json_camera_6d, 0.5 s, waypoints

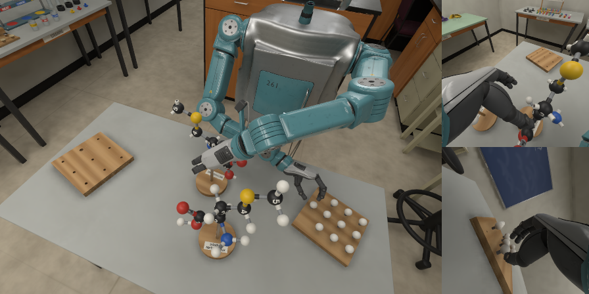R 321 175 810, 28 94 17, 81 -14 -56, 33, tips 14 23 124, 24 71 125, 6 71 125. L -28 24 659, -16 4 99, 83 -53 16, 88, tips 15 4 125, 24 -98 126, 6 -98 125. Base. Camera 779, 5 -64 -77
{"right": {"position": [0.321, 0.175, 0.810], "rotation": [0.507, -0.299, 0.809, 0.815, -0.141, -0.563], "gripper": 0.033, "thumb": [0.014, 0.023, 0.124], "index": [0.024, 0.071, 0.125], "middle": [0.006, 0.071, 0.125]}, "left": {"position": [-0.028, 0.024, 0.659], "rotation": [-0.531, -0.846, -0.049, 0.832, -0.532, 0.160], "gripper": 0.088, "thumb": [0.015, 0.004, 0.125], "index": [0.024, -0.098, 0.126], "middle": [0.006, -0.098, 0.125]}, "base": [0.000, 0.000, 0.000]}

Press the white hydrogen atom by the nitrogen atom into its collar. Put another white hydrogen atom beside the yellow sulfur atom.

{"right": {"position": [0.321, 0.174, 0.809], "rotation": [0.507, -0.299, 0.808, 0.814, -0.140, -0.563], "gripper": 0.033, "thumb": [0.015, 0.023, 0.124], "index": [0.024, 0.071, 0.125], "middle": [0.006, 0.070, 0.125]}, "left": {"position": [-0.037, 0.038, 0.717], "rotation": [-0.581, -0.802, -0.137, 0.793, -0.596, 0.123], "gripper": 0.088, "thumb": [0.015, 0.005, 0.125], "index": [0.024, -0.099, 0.126], "middle": [0.006, -0.099, 0.125]}, "base": [0.000, 0.000, 0.000]}
